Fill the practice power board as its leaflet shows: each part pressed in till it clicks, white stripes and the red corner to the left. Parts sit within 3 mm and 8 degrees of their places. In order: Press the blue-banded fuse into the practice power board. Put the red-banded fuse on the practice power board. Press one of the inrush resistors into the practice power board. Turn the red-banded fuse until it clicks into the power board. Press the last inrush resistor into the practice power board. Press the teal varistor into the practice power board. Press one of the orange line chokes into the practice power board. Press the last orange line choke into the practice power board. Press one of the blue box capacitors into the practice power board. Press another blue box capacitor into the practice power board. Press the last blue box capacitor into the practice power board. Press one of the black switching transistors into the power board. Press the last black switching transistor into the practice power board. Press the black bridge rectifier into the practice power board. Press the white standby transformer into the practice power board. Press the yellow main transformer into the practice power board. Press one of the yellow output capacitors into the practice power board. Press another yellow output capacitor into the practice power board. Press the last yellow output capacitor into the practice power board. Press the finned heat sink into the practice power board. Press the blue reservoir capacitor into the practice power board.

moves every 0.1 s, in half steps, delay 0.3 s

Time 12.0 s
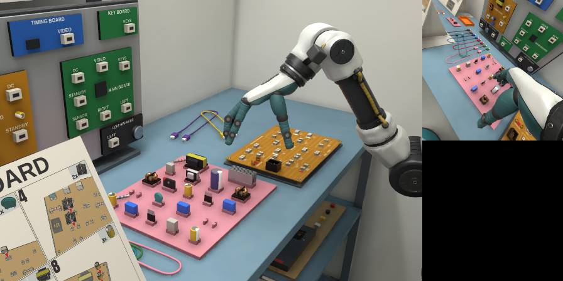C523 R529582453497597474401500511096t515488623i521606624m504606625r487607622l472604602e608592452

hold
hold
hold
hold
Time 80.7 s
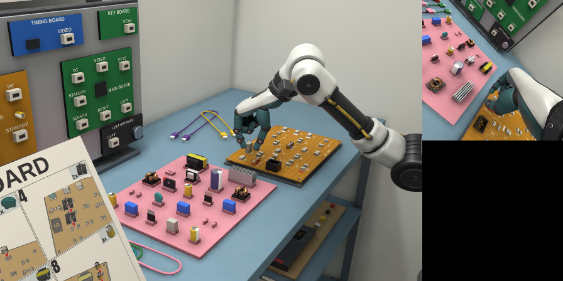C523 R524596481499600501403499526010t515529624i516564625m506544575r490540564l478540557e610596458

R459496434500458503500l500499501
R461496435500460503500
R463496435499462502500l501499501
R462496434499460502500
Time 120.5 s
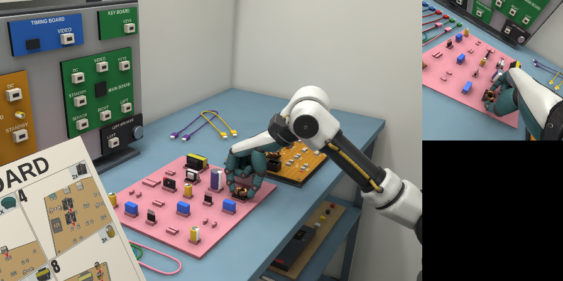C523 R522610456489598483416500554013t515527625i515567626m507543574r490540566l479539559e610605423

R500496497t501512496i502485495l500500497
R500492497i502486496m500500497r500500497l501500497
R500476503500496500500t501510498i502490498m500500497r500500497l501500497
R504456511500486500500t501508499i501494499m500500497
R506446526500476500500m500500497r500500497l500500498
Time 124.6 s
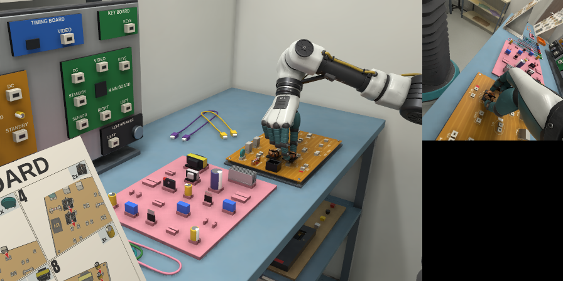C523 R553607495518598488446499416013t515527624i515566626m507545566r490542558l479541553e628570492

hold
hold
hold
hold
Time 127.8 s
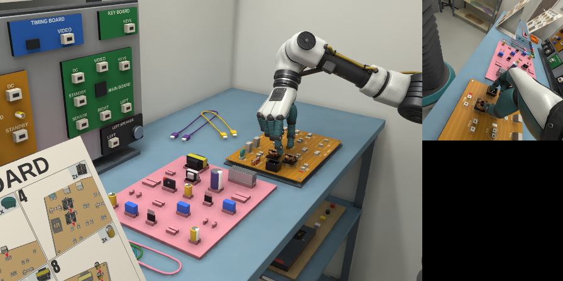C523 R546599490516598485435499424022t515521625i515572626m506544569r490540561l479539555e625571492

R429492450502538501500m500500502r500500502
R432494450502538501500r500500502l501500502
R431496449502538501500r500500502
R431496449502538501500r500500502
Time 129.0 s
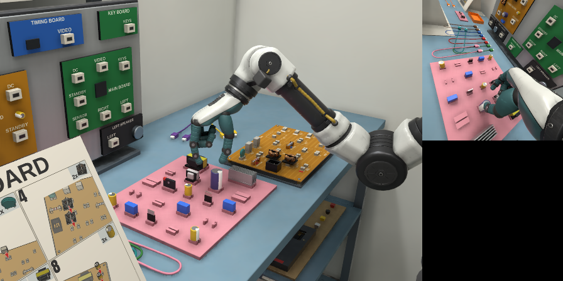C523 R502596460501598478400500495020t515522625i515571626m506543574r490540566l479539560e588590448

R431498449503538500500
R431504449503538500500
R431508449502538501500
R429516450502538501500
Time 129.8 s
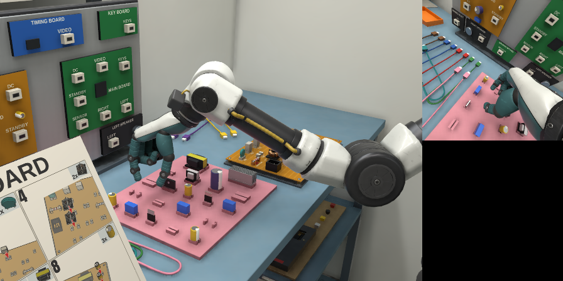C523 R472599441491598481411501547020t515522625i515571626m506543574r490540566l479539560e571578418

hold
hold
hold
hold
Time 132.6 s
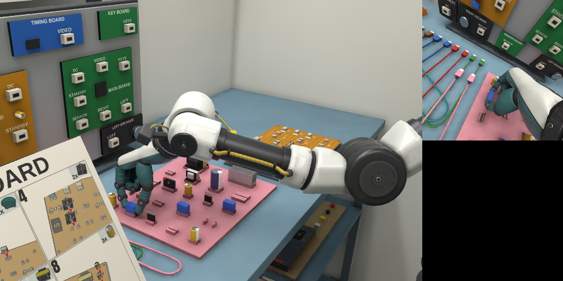C523 R467610438489598482416501555010t515528624i516563625m506544572r490540564l479539558e570577415

R503486500t502514496m500500497l500500498
R507468504500504500500m500500497r500500497l500500498
R513454509500510500500
R530444523500520500500t501513496m500500497r500501497l500501498
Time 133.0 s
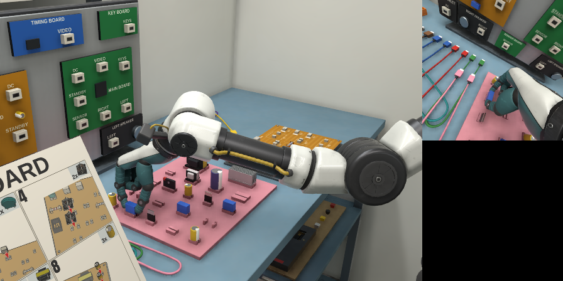C523 R468609438489598482416501555009t515529624i516563625m506544568r490540560l479540555e570577415

R546448539500528500500
R557462551501534498500m500500497l500501498
R558474555501536498500
R560486553501538498500m500501498r500501499l500501499
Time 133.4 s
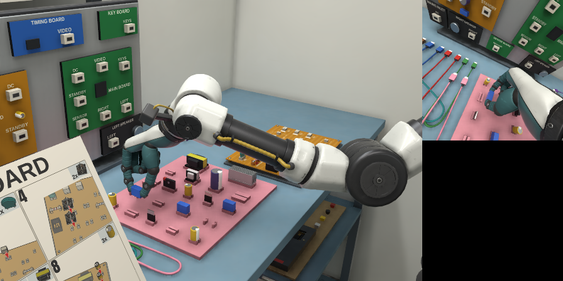C523 R473600443487598483424501565009t515529624i516563625m506544565r490541558l479540553e571578415

R560490553500538500500
R560494553500538500500
R561496555501536498500r499501499
R560496553501536498500
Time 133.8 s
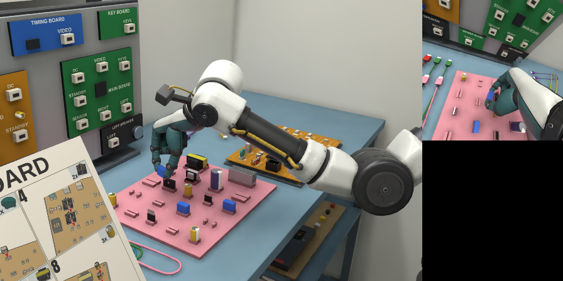C523 R484597454483598487443501582010t515529624i516563625m506545563r490542557l478541551e576583417

R560496553501536498500
R558496552501536498500
R557498554501538498500
R557496554500538500500
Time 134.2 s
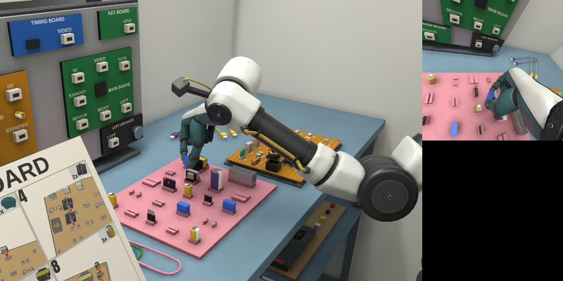C523 R496596465480598492466501594010t515529624i516563625m506545563r490543556l478542551e580588420

R558496552500536500500
R558496549501534498500
R552496544501532498500
R532496527501520498500
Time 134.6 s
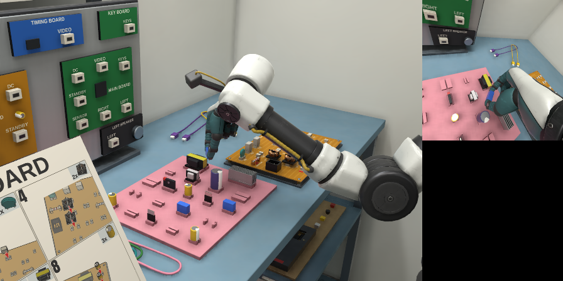C523 R509596478479598498494501600010t515529624i516563625m506545563r490543556l478542551e584591427

hold
hold
R500496497
hold
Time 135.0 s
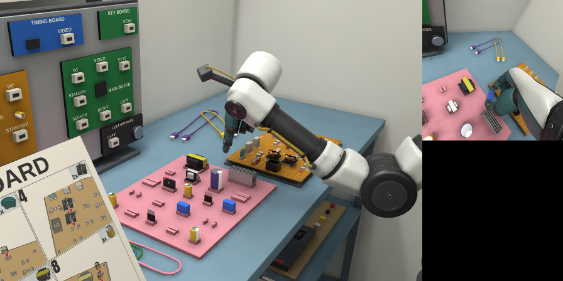C523 R515596483479598501506501600010t515529624i516563625m506545563r490543556l478542551e586592431

R501498498
Re504496501
Re510490501
R501498498e513482500
Re517478499
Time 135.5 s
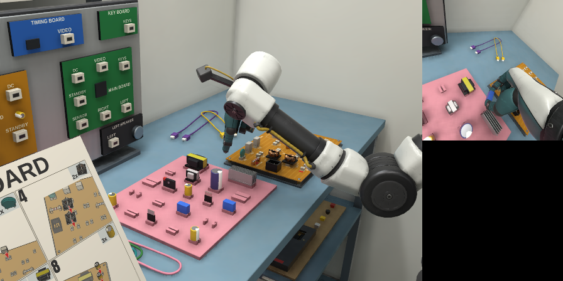C523 R514597483480598501506500600010t515529624i516563625m506545563r490543556l478542551e586592431

Re520472498
R503498497e520468498
Re520464498
Re520464498
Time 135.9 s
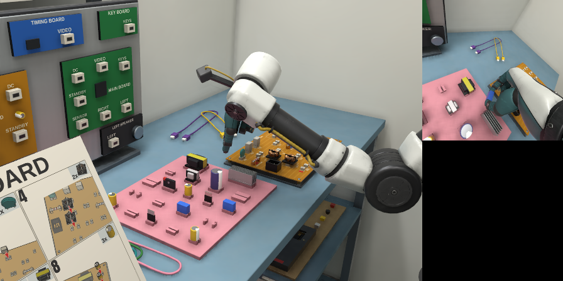C523 R514597483480598501506500600010t515529624i516563625m506545563r490543556l478542551e588587431

Re518462497
Re517462499
Re517460499
R501496498e514462499
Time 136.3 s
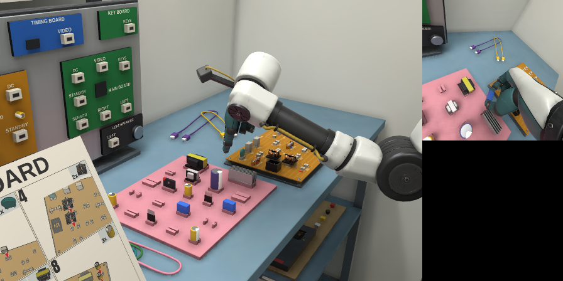C523 R515596483480598501506500600010t515529624i516563625m506545563r490543556l478542551e592580430

Re513468500
R501496498t502514496e510474501
Re507478501
hold
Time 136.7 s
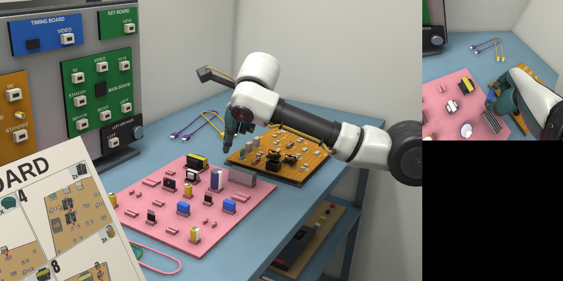C523 R515597483480598501506500600010t515529624i516563625m506545563r490543556l478542551e595572429

R503494497
R503496497
hold
hold
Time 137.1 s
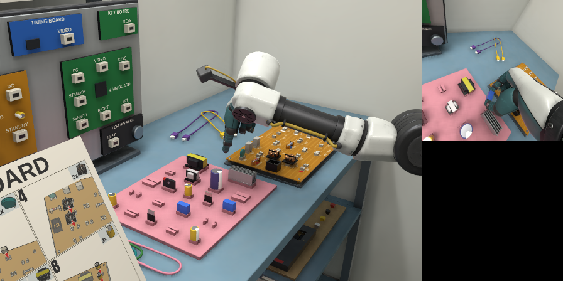C523 R514597483480598501506500600010t515529624i516563625m506545563r490543556l478542551e596569429

hold
R521494518500514503500
R541494538500528503500
R555496549502534501500
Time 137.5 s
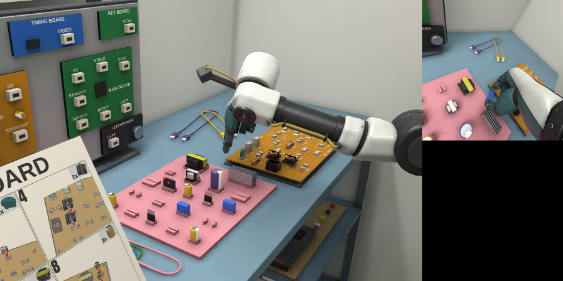C523 R515597483480598501506500600010t515529624i516563625m506545563r490543556l478542551e596569429

R554498548500534500500
R555502549500536500500
R555506549500536500500
R554516548501534498500
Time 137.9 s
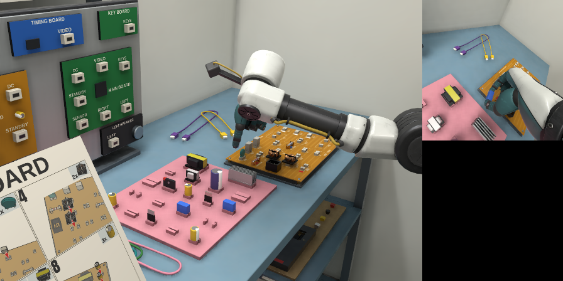C523 R524597492479598505527500596010t516529624i516563625m506545563r490543556l478542551e599571435

R549524544501532498500
R537530531501524498500
R521530518500514500500
R510520506500506500500
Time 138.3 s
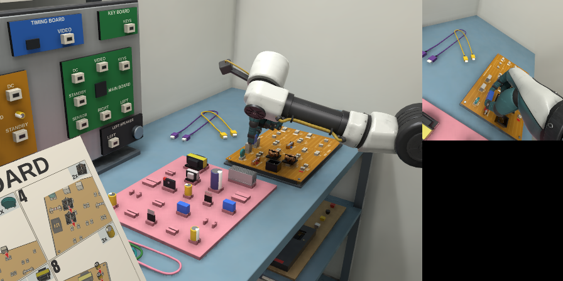C523 R534601503481598510549500587010t516529624i516563625m506545563r490543556l478542551e603571442

hold
hold
hold
R501498498501502496500
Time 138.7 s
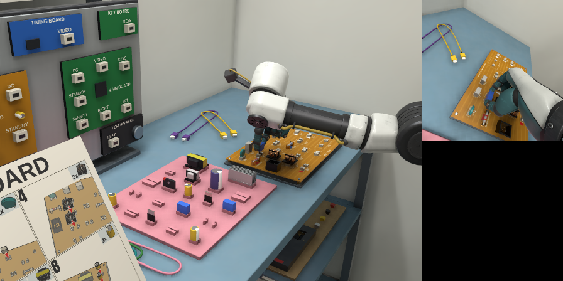C523 R537605505482598512555500584010t516529624i516563625m506545563r490543556l478542551e604571444

R503498500501504493500
R503500500
R501500498501502498500
R501500498
R501500498
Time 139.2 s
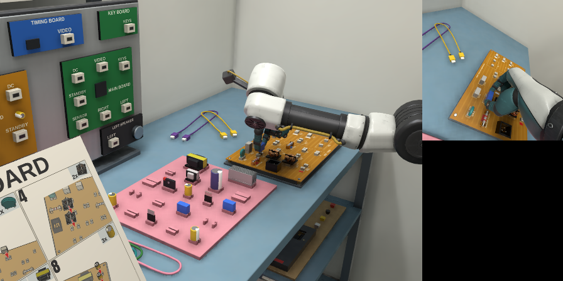C523 R538606506485598512556498583010t516529624i516563625m506545563r490543556l478542551e602570444

R501502498
R501502498
hold
hold
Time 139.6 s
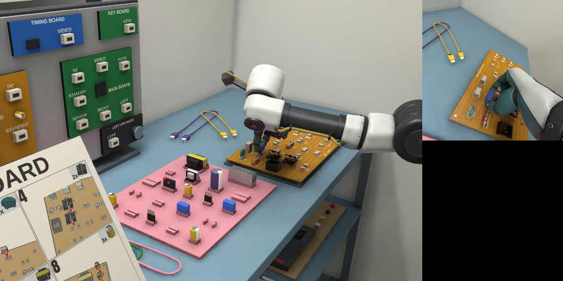C523 R538606506485598513557498582010t516529624i516563625m506545563r490543556l478542551e602570444

R501500496
hold
R501504496
R501508496
R501512496
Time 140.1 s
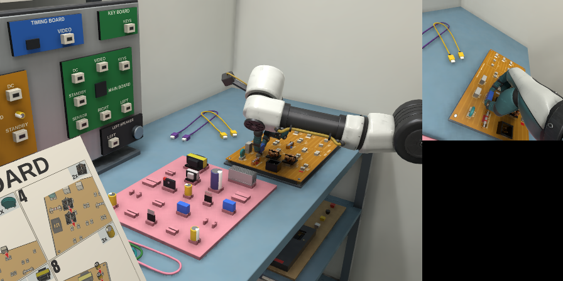C523 R538607506485598513557498582010t516529624i516563625m506545563r490543556l478542551e602570443

R501514496
R503516497
hold
hold
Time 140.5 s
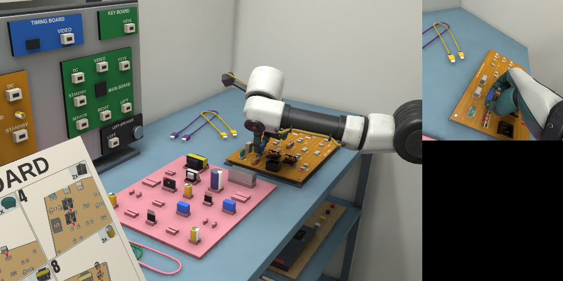C523 R537607506485598514557497582009t516529624i516563625m506545563r490543556l478542551e602570443

hold
R503502497
R503498497
R501496498
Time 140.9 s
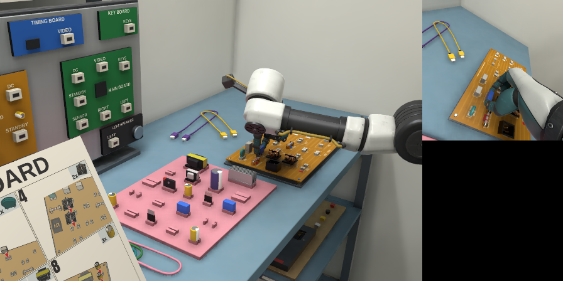C523 R537608506485598513557498582010t516529624i516562625m506545563r490543556l478542551e602570443

R501494498
R503494497
R503494497
hold
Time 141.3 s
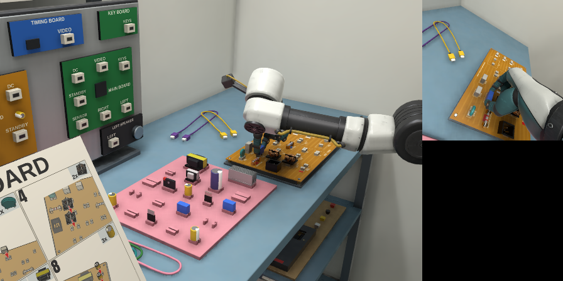C523 R537608506485598513557498582010t516529624i516562625m506545563r490543556l478542551e602570443

hold
Rt500507498i500494498
Rt500499500i500499500
Rt500498500i500502500
Rt500496500i500504500
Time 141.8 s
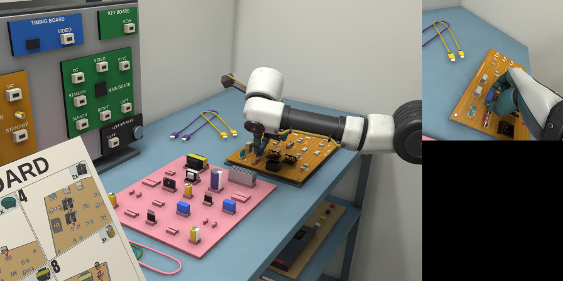C523 R537608506486598513557498582010t516529624i516563625m506545563r490543556l478542551e602570443

Rt500495500i500507500m500500502r500499502l500499501
Rm500499507r501497503l500500503
Rt500498500m500498508r500498506l500499503
Rm500499507r500499504l501498506
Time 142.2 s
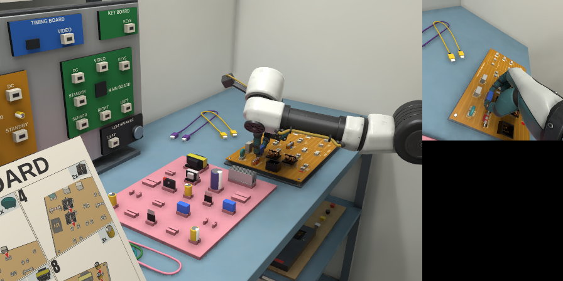C523 R538608506486598513557498582015t516526624i516566625m506545563r490543556l478542551e602570443

R500494497i499500500m500500505r500500503
R500492497t499501500m500500502r500500502
R500482497500498500500m500500502r500500502l500500502
R500468494500492500500r500500502l500500502
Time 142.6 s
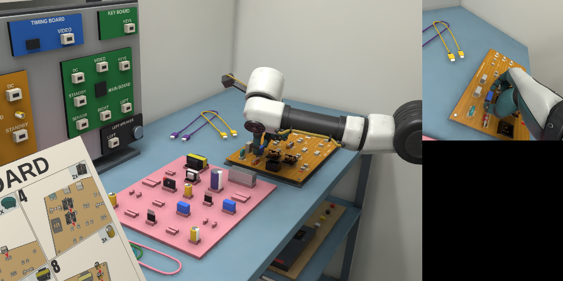C523 R538608506486598513557498582019t516523624i516571626m506543571r490540561l478540556e602570443

R499462489500482500500r500500502
R497470479500472497500r500500502
R494480474500464497500r500500502
R491488471500462497500
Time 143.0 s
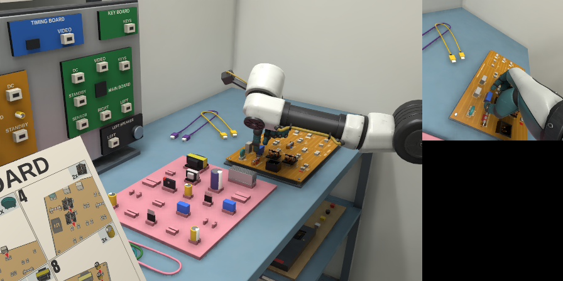C523 R537604505485598512554498584018t515523624i515571626m507543573r490540564l478539559e603571443

R492490472498462499500
R492492472498460499500
R492492472501460498500
R492494469501460498500
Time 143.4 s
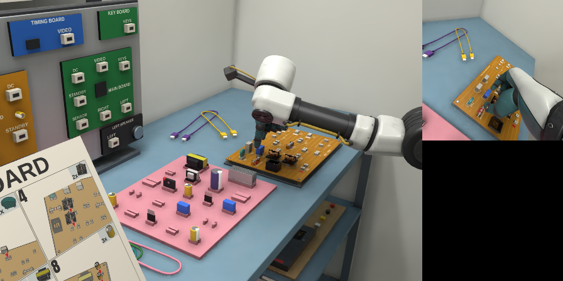C523 R535600500485598508532497595018t515523624i515571626m507543574r490540566l478539560e607574440

R492494469500462497500
R492494472498462499500
R491494471500462500500
R492494472501462498500
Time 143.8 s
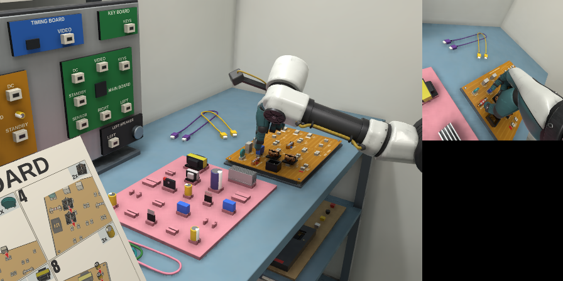C523 R534599495484599504504497600018t515523624i515571626m507543574r490540566l478539560e612576438

R492496469501462498500
R491494471501460498500
R491496471501460498500
R491496471501460498500
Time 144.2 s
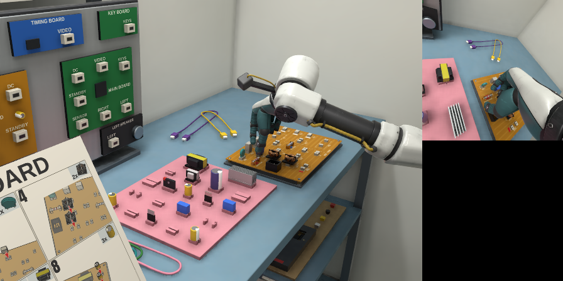C523 R532599489486599500477497597018t515523624i515571626m507543574r490540566l478539560e616578436

R491496471500462497500
R492496472501462498500
R492498472501462498500
R492498472501462498500
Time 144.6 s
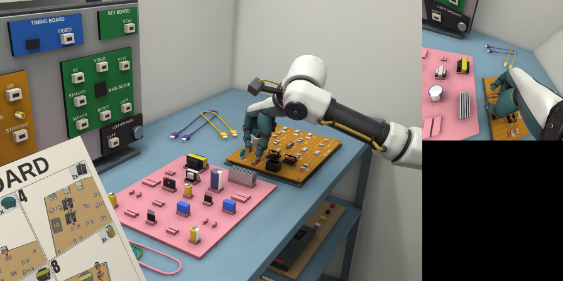C523 R530599483487599497451497587018t515523624i515571626m507543574r490540566l478539560e619579436

R491496471501460498500
R491496471501462498500
R491496471500462500500
R489496473500462500500
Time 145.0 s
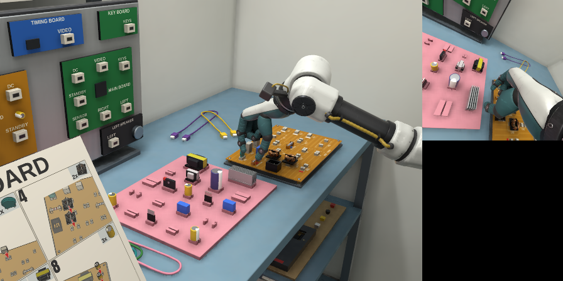C523 R528599478490599495430497571018t515523624i515571626m507543574r490540566l478539560e621579436

R491496474503462500500
R492496472503462500500
R491496471503460500500
R491498471501462498500
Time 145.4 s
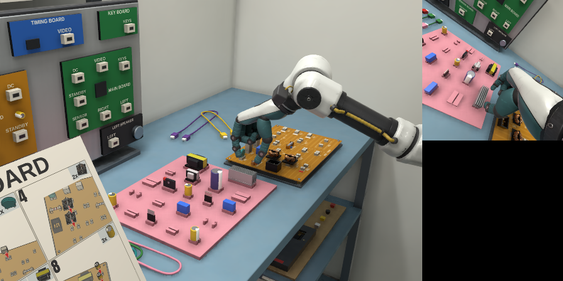C523 R526599472493600493413497549018t515523624i515571626m507543574r490540566l478539560e621579438

R491498471500462500500
R491498471502462501500
R491496471502460501500
R492496469503460500500
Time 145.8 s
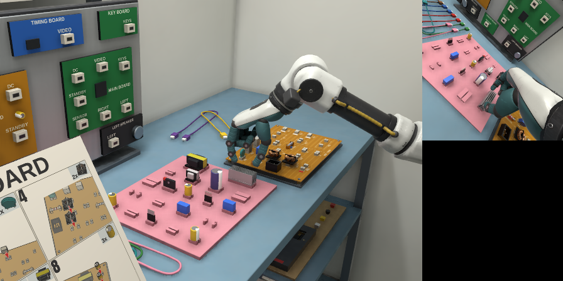C523 R524599467495600494403497524018t515523624i515571626m507543574r490540566l478539560e620578439

R491496471503462500500
R491498471502462501500
R491498471502462501500
R492498469502462501500
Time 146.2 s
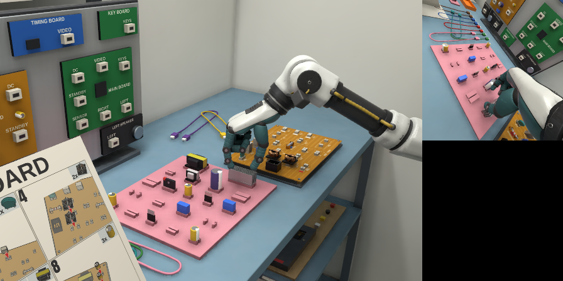C523 R522599461497600494400497496018t515523624i515571626m507543574r490540566l478539560e617577441

R492498469502462501500
R493500471503462500500
R491500471502462501500
R491500471502462501500
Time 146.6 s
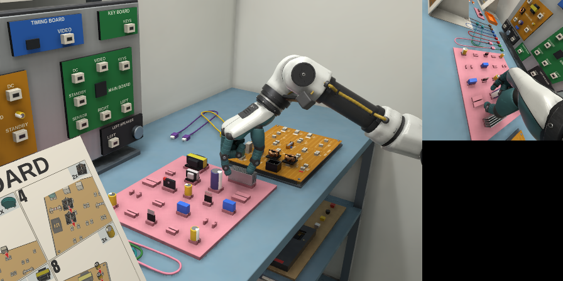C523 R520599456497600495405496469018t515524624i515571626m507543574r490540566l478539560e613576441

R491500471502462501500
R492500469502462501500
R492502469502460501500
R493506471502460501500
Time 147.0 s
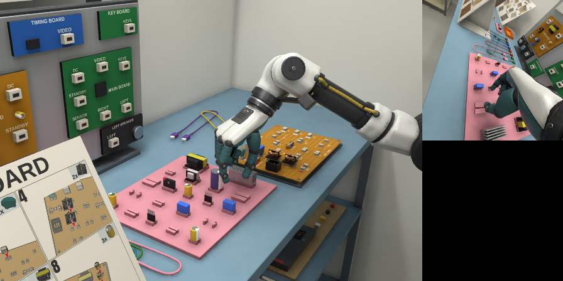C523 R518600450498600496417496445018t515524624i515571626m507543574r490540566l478539560e608574441

R494510474502464501500
R494518476502470501500
R496520483502478501500
R499510492500488500500
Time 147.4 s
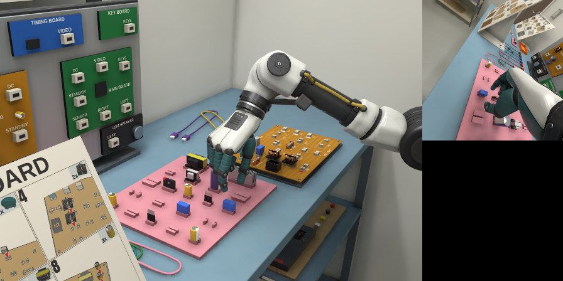C523 R516601445498600497435496424018t515524624i515571626m507543574r490540566l478539560e601571439

R501500496
hold
hold
R501500498t500504500i500494500
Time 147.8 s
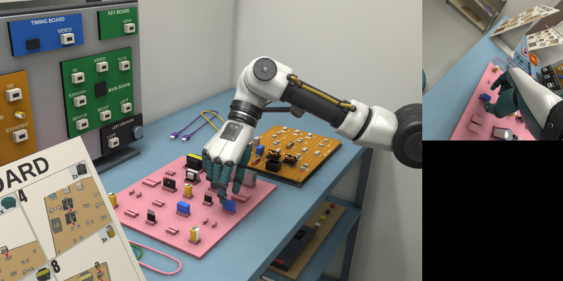C523 R515605442499600497446497416018t515523624i515571626m507543574r490540566l478539560e599570438

R501504498
R501510498t500504500
R501512498i500496499
R501514498t501507499i501492498m500500498r500500498l501500498
R501514498t500501500i500500499m500501501r500501500l501500500
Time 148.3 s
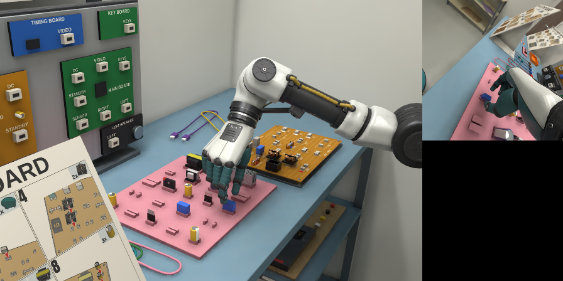C523 R515606442499600497446497416012t515527624i515566626m507543574r490540566l478539560e599570438

R501510498i500502500r500500501
R503504497r500500501l500500501
hold
hold
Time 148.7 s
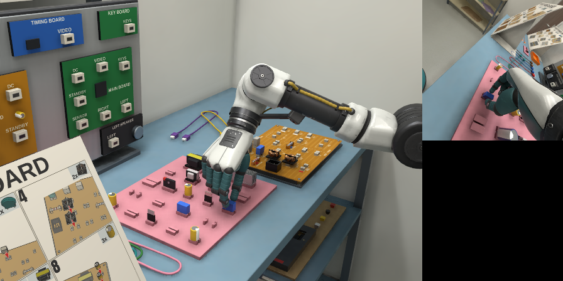C523 R515609442499600497446497416007t515531624i515562624m507543573r490540565l479539559e599570438

hold
Rt500505500i500497500
R500498497
hold
Rt500504500i500497500
